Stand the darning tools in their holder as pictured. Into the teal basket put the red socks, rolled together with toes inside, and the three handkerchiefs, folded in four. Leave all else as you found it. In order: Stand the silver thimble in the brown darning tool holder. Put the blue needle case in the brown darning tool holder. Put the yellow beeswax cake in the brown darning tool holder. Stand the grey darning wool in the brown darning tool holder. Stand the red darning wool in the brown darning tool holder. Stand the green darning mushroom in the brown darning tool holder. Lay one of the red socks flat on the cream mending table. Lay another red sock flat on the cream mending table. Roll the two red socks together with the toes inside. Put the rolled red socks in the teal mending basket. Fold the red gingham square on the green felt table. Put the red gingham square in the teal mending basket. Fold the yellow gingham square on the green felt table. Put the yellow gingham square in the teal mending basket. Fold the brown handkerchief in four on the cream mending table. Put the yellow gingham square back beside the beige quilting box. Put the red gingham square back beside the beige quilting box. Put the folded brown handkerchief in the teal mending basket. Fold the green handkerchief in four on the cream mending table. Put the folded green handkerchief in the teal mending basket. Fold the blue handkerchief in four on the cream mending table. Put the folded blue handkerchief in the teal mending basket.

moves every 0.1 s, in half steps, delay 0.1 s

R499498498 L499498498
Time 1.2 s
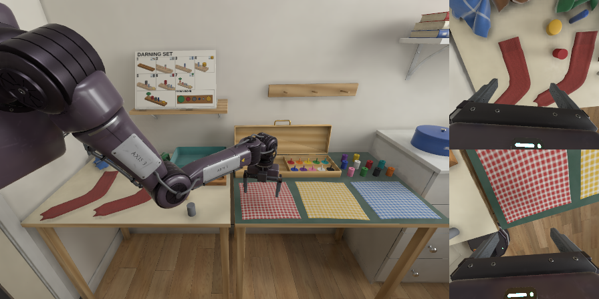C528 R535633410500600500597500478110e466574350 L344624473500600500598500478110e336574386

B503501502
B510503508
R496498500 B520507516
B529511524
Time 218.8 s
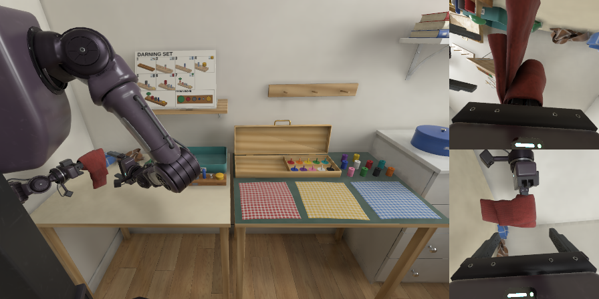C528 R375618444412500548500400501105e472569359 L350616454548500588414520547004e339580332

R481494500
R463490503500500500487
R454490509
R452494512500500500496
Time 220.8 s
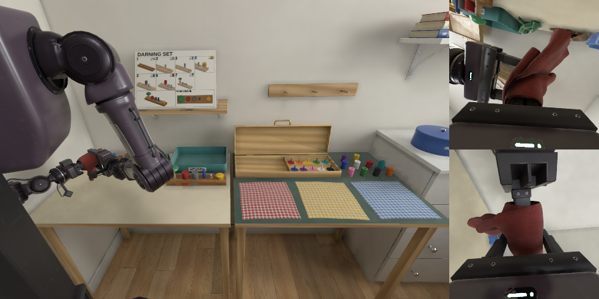C528 R345617457412500548500400500068e451579371 L350616454548500588414520547004e339580331

hold
R501498497
R501498497502500499497
R497498499502500499496
R494498501500500500508
R496500500500500500497
hold
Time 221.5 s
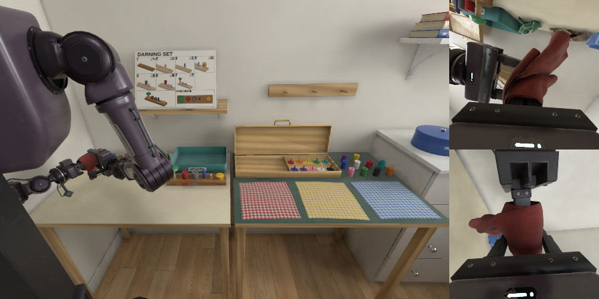C528 R344616457412500548500400500064e450579372 L350616454548500588414520547004e339580331

hold
R499498498
R499498498500500500497
hold
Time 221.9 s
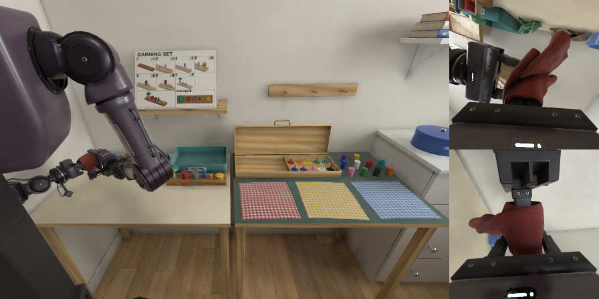C528 R344617457412500548500400500063e450579372 L350616454548500588414520547004e339580331

R501498497500500500497
hold
R501500497500500500497
hold
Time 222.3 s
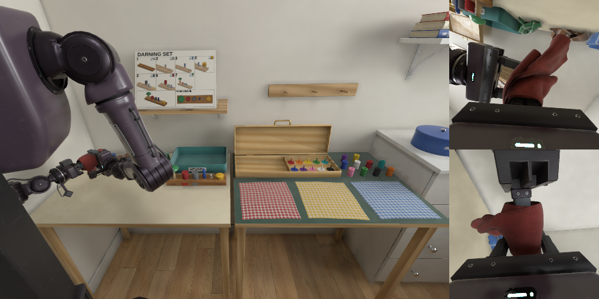C528 R344616457412500548500400500057e450579372 L350616454548500588414520547004e339580331

R499498498500500500497
hold
R499498498500500500497
hold
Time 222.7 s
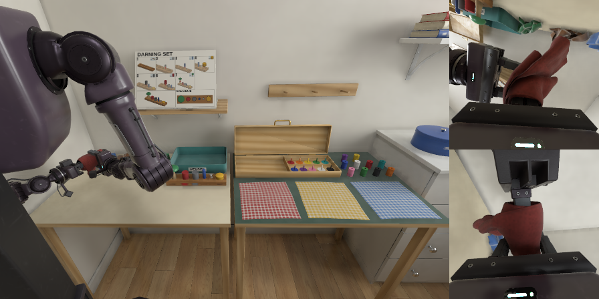C528 R344616457412500548500400500052e450579372 L350616454548500588414520547004e339580331

R501500497500500500497
hold
R501500497500500500497
hold
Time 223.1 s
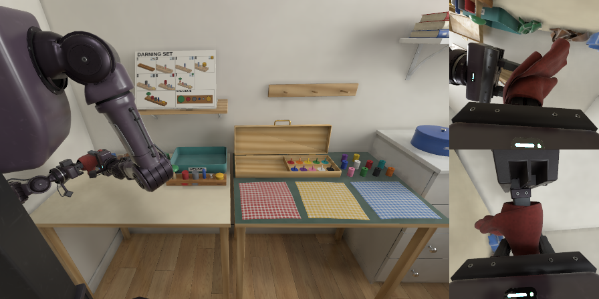C528 R344616457412500548500400500047e450579372 L350616454548500588414520547004e339580331

R501500497500500500497
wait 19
L501498497501500497515
L501498497501500497506
L499496498500500500500
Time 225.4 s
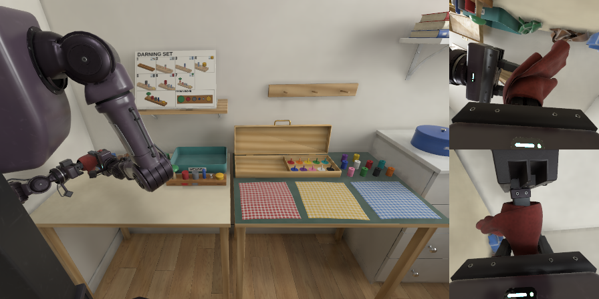C528 R344616457412500548500400500044e450579372 L350616454548500588414521547004e339580331

L499496498
hold
hold
L501498497502500499497
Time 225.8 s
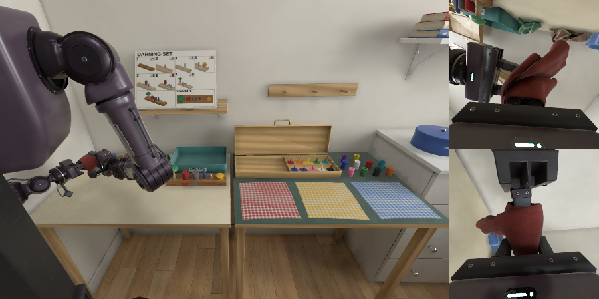C528 R344616457412500548500400500044e450579372 L350616454548501588414521547010e339580331

hold
R499498498500500500497 L498498497500500500504
R499498498500500500496 L497496495
R501498497503500501508 L494498490
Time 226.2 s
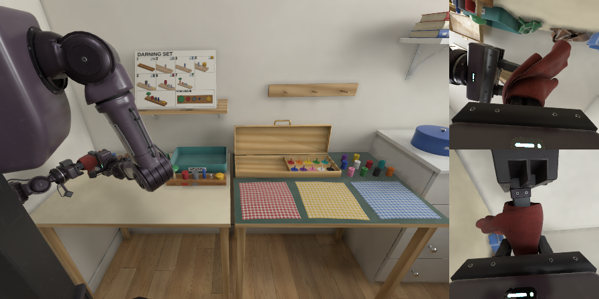C528 R344616457412500548500400501043e450579372 L350616454548500588414520547006e339580331

R501500497 L494498485
R502500499500500500500 L492498482
L491498480
R500500500500500500497 L490498478
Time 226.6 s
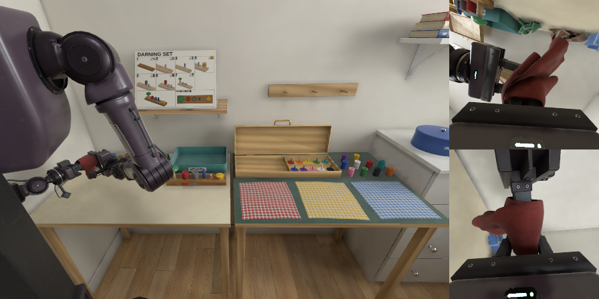C528 R344616457412500548500400500041e450579372 L349616451548501588414520547009e339580330

L490498478
L492498482
L496498489
R501498497500500500497
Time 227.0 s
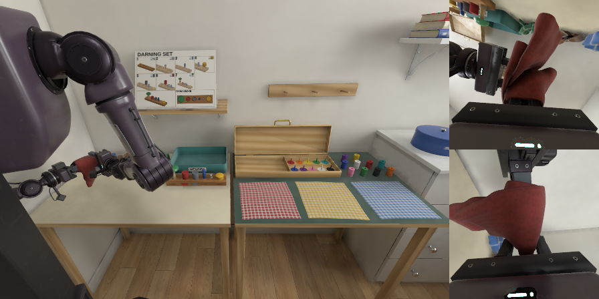C528 R344617457412500548500400500038e450579372 L346616447548500588414521547009e339580327

hold
R501498497500500500497
hold
R499498498500500500497
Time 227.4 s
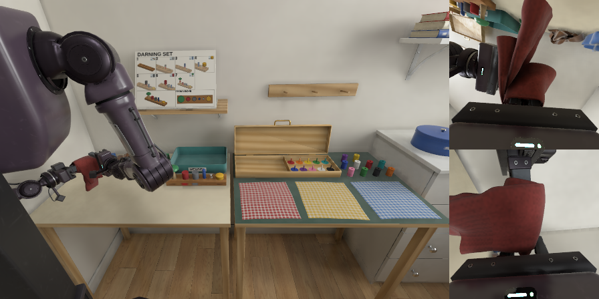C528 R344617457412500548500400500032e450579372 L346616447548500588414521547009e339580326

hold
R501498497500500500497
hold
R501500497500500500497
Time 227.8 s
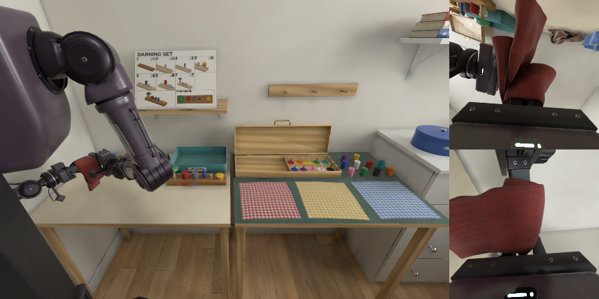C528 R344616457412500548500400500026e450579372 L346616447548500588414521547009e339580326

hold
R499498498500500500497
hold
R501498497502500499497
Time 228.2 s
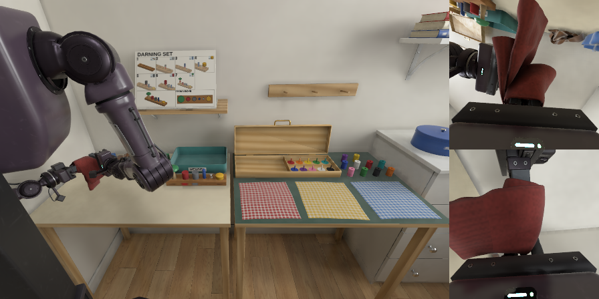C528 R344617457412500548500400501021e450579372 L346616447548500588414521547009e339580326

R501500497
R501500497500500500497
hold
R499498498500500500497
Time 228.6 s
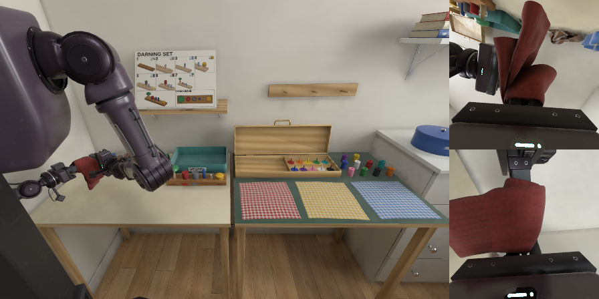C528 R344617457412500548500400500015e450579372 L346616447548500588414521547009e339580326

R499500498500500500534
hold
R502498499
R502498499
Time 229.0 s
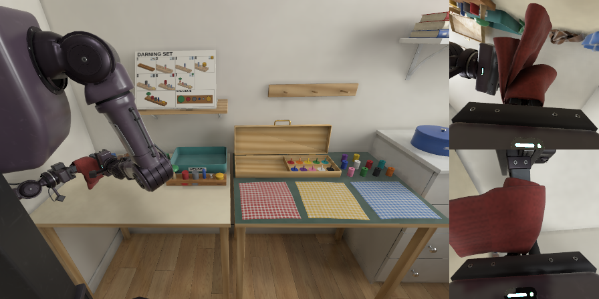C528 R344617457412500548500400500013e450579372 L346616447548500588414521547009e339580326

hold
hold
R502498499500500500528
R508498498
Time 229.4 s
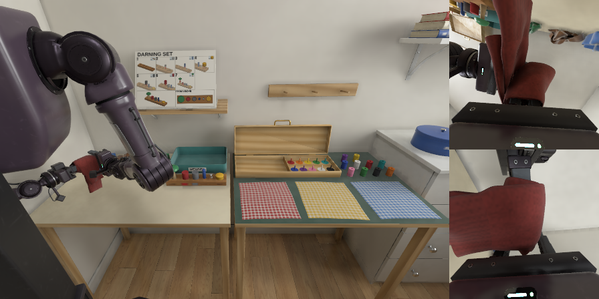C528 R344617457412500548500400500049e450579372 L346616447548500588414521547009e339580326

R518498494500500500531
R536498486
R554496477501500502506
R566496470
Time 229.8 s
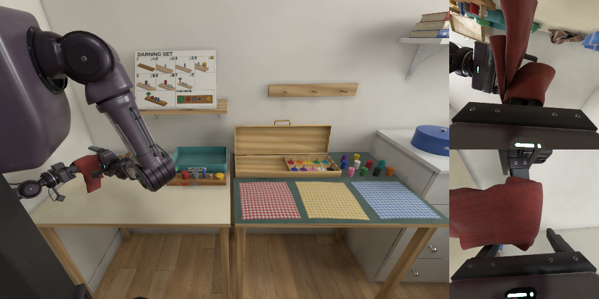C528 R348617456412501548500400501094e453578371 L346616447548500588414521547009e339580326

R568498462
R561498454e541478459
R550498452e534478459
R531498454
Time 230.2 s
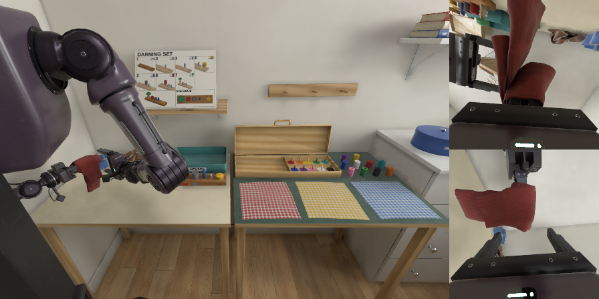C528 R363616448412500548500400501097e464574363 L347616447548500588414521547009e339580326

R515498459
R505500474
hold
hold
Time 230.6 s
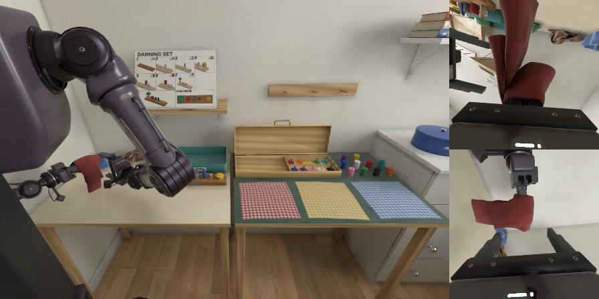C528 R368616440412500548500400501097e468570357 L346616447548500588414521547009e338580327

R499498498
hold
hold
hold
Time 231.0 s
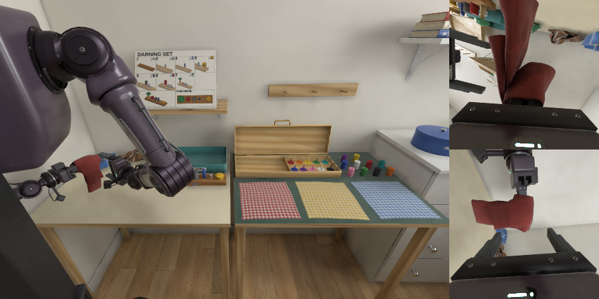C528 R368616440412500548500400500097e468570357 L346616447548500588414521547009e338580327

R480500505502500499493
R460500514502500499489
R452498521
R452498521500500500487
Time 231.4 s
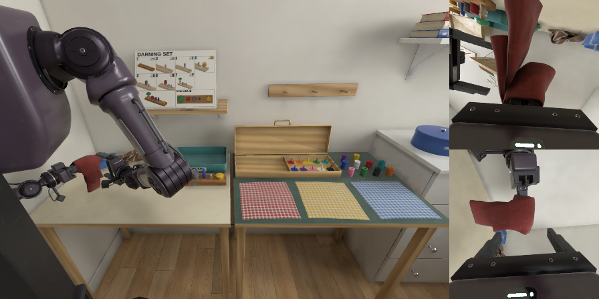C528 R363616442412500548500400500097e465572358 L347616447548500588414520547009e338580327

R455498522
R457498518500500500495
R460498519
R460500519499500498494
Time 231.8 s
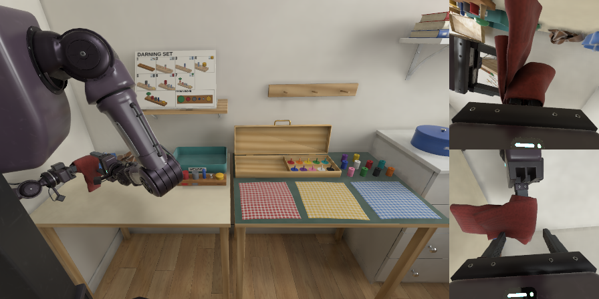C528 R353616447412500548500400500079e458576363 L346616447548500588414521547009e338580327

R464500517
R468500517500500500488
R473500514
R479500508500500500483
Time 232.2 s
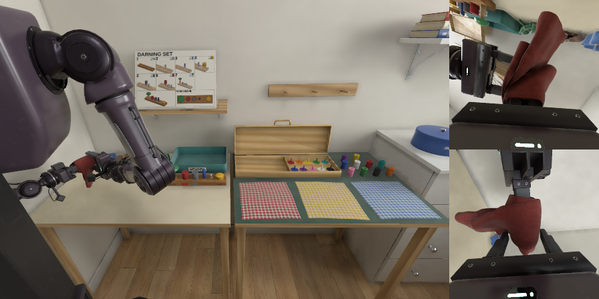C528 R345617452412500548500400500061e452579368 L346616447548500588414521547009e339580326

R487500505
R492500502500500500490
R494500501500500500490
R496500500500500500490
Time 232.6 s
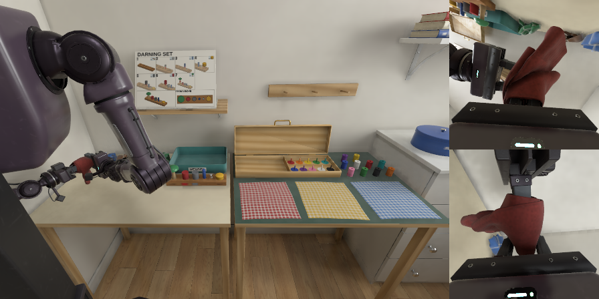C528 R342617453412500548500400500038e449579370 L346616447548501588414521547009e339580326

hold
hold
R495500496500500500490
R495500496500500500490
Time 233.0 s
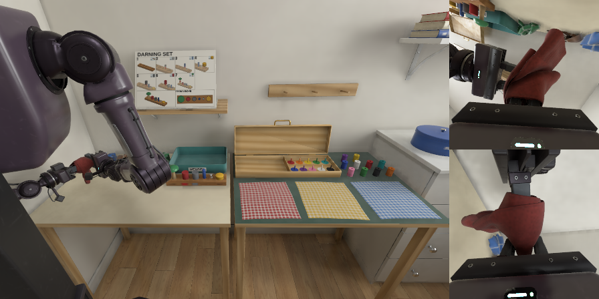C528 R342617454412500548500400500031e449579370 L346617447548501588414520547009e339580326

R496502493500498500490
R496502493500498500490
R498502492500500500491
R498502492500500500491
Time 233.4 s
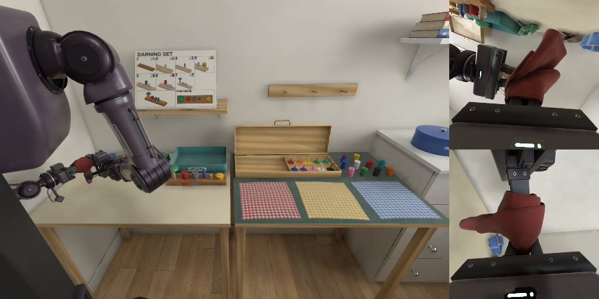C528 R342616454412500548500400500019e449579371 L346617447548501588414520546009e339580326

R495502491500500500491
hold
R497502490498498501492
R497502490498498501492
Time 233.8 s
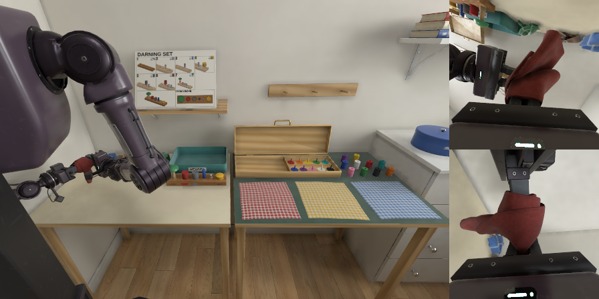C528 R342616455413500549500400499016e449579371 L345617446548501588414520546009e338580326

R495504491500498500493
R495504491500500500493
R497504490499500498493
hold
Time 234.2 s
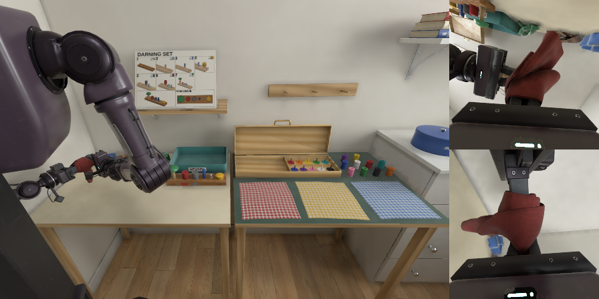C528 R342616455412500548500400500014e449579371 L345617446548501588414520546009e338580326

hold
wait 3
L503492498
L501492495
L498492489
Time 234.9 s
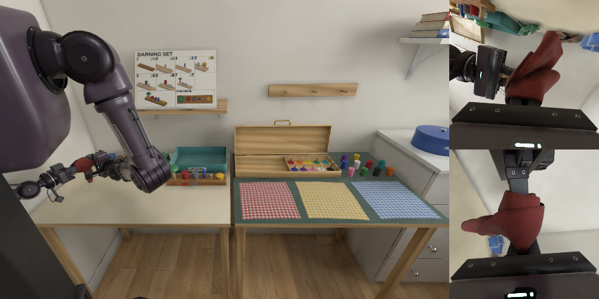C528 R342616454412500548500400500013e449579371 L345617446548501588414520547009e338580326

L496494486
L494494482
L492494482
L491496480
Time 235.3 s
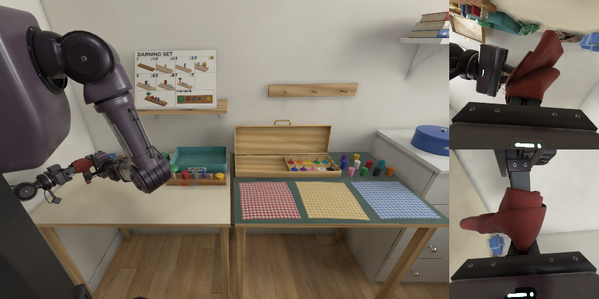C528 R341617454412500548500400500012e449579370 L344616444548501588414520547009e338579324

L492498482
L495500487
hold
hold
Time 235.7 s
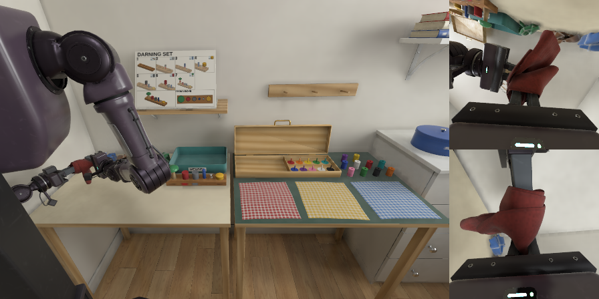C528 R341617454412501548500400500012e449579370 L343616441548500588414520547009e338579322

hold
hold
L497498490
L493498483
L490498478
